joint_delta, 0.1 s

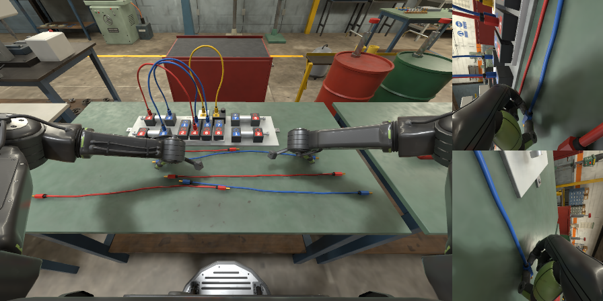R joints 96 40 -126 98 -135 81 -113, 516 -341 2, -17 -63 -76, 98 -15 -10, 3, tips 18 33 107, 18 58 107, 7 44 64, -9 41 58, -21 40 52. L joints 90 36 -118 106 40 -91 68, 493 266 2, -9 64 -76, -99 -3 10, 3, tips 18 -34 106, 18 -58 107, 7 -44 63, -10 -41 57, -22 -41 51. Torso joints 407. Base. Head 0 49. Camera 100 0 523, 66 0 -75, 0 -100 0

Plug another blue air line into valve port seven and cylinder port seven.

R523523506535499492491497t502521486i504481488m500500499r500500500l500500500 L516518517523511498498497t503479486i504518489m500499499r500499500l500500500 B500500500
